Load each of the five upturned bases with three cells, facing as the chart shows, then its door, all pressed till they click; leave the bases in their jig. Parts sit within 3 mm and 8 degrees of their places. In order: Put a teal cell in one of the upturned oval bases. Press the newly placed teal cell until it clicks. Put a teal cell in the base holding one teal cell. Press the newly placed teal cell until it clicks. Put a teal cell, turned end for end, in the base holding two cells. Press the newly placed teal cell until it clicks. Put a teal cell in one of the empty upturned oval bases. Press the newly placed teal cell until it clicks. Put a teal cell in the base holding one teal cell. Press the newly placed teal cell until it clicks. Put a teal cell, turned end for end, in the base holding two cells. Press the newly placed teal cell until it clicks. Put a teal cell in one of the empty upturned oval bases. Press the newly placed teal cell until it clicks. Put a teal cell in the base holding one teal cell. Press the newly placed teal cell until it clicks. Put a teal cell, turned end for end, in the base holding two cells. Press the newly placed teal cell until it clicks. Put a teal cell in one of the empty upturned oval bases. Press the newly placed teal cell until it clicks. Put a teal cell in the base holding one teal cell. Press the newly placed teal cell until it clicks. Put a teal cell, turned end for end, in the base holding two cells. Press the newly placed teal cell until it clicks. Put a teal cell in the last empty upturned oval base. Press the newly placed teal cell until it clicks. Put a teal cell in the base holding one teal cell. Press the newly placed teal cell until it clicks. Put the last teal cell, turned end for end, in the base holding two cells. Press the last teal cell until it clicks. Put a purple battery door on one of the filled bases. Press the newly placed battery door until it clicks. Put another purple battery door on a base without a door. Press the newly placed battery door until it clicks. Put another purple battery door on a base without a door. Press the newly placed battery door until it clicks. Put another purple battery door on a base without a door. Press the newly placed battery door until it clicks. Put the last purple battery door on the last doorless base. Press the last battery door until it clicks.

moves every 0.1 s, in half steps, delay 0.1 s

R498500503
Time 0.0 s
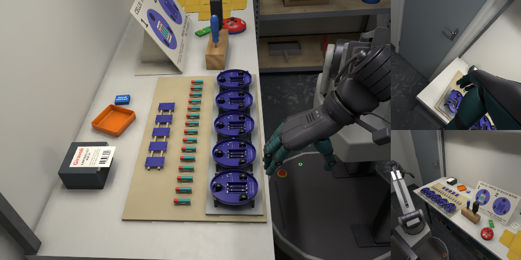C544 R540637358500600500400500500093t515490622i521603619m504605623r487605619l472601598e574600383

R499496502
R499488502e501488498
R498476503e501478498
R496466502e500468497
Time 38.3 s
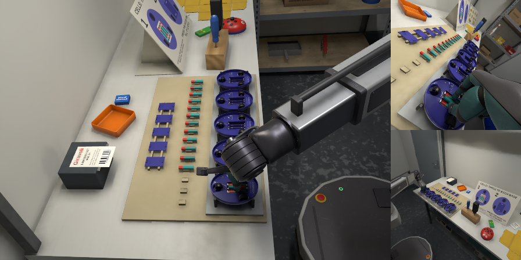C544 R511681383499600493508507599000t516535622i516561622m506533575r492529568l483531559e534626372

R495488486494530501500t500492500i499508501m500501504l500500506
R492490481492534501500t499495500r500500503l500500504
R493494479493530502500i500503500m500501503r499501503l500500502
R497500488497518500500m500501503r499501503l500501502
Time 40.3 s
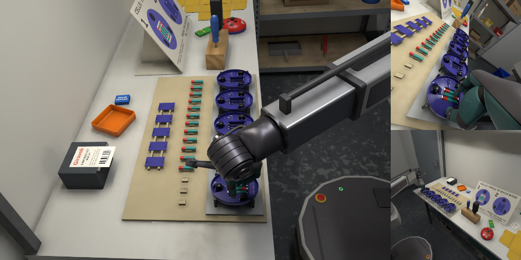C544 R510679378496599489533512594012t515525622i515569623m506536586r492531578l482532570e528623370

R487486510501496498500t500503500i500499500
R473472522504490498500
R450476542506486499500
R426490559506484499500
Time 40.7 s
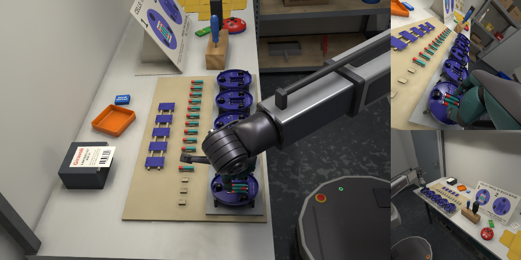C544 R504674383498600491527509596009t515528622i515568623m506536586r492531578l482532570e523620373

R416504566507484498500t500502499i500501500
R413514569508482499500t501506499i501497500m500499497r500499497l501500498
R421524565510482500500t500500501i500501500m500500501r500500499l500500501
R430530557507484501500t500498500m500500501
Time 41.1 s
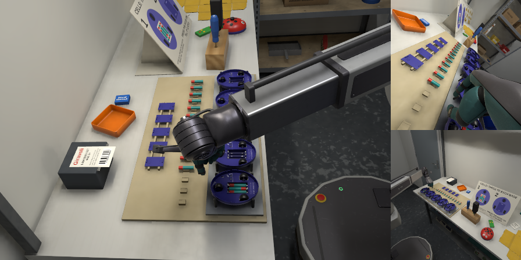C544 R484678399501600497513503599006t515531622i515567623m506536586r492531577l482532569e509624382

R451532540506488502500t500502499i500498500m499500500r500500499l500500501
R469532527506492502500t500499500i500502500m500501500r499500500l500500501
R486520512i500499500
R496506505502498501500t500502500i500498500m501500500r500500499l501500500
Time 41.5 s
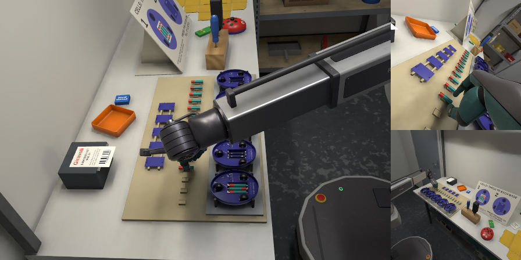C544 R479683404500600500508500600008t515530622i515568623m506537586r491531578l482532570e503629385

R500500503t500506498i500494499m500498496r500499496l501500497
Rl502499496
Rt500496501i500502500m499500502r500500501l500501502
Ri500502501m500501503l500501502
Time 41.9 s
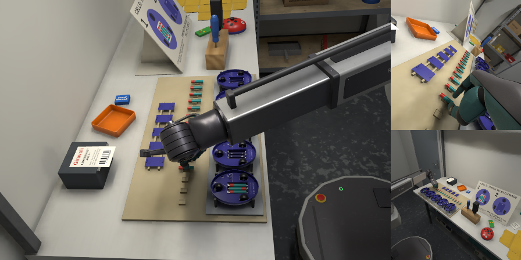C544 R479683404500600500507500600000t515534620i516563622m506535584r491531576l482531568e504630385

hold
Ri500501500l500500501
Ri500502500
hold
R498502503t500501500i500499500
R490506510
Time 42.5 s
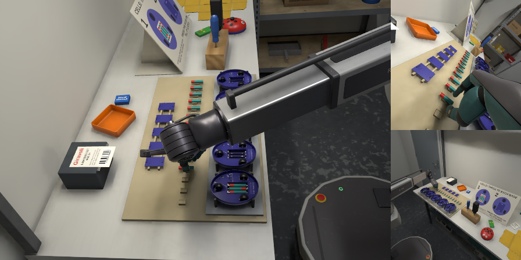C544 R479683404500600500507500600008t515528622i516567623m507536586r491531578l481532570e503630385

R483512515
R485520513
R489524507t500502500i500498500
R495522503
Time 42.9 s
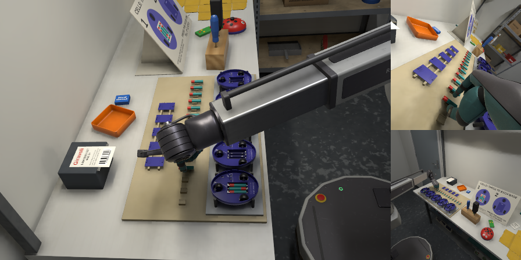C544 R476687406500600500508500600006t515530622i516565623m507536586r491531578l481532570e501633387

R498516503t500506498i501493499m500499498r500499497l501500499
R500508503t499502500i500499500m500500501r500500499l501501501
Rt500503499i501496499m499500500l501500500
Rt500498501i500498500m500501501r500500501l500500501
